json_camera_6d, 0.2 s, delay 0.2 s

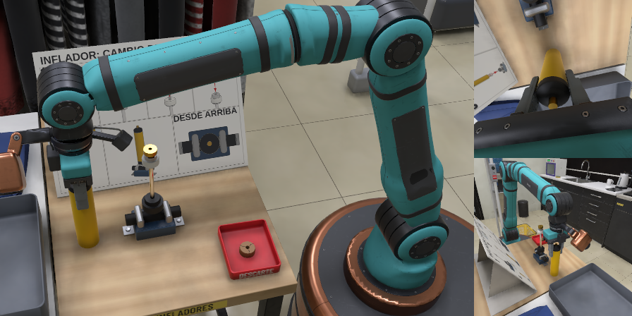R -284 64 1112, -7 72 69, 26 68 -69, 41. Camera 1742, 6 -73 -69
{"arm": {"position": [-0.284, 0.064, 1.112], "rotation": [0.964, -0.132, 0.232, 0.258, 0.678, -0.688], "gripper": 0.041}}

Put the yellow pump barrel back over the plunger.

{"arm": {"position": [-0.281, 0.021, 1.072], "rotation": [0.873, -0.292, 0.391, 0.483, 0.623, -0.615], "gripper": 0.031}}
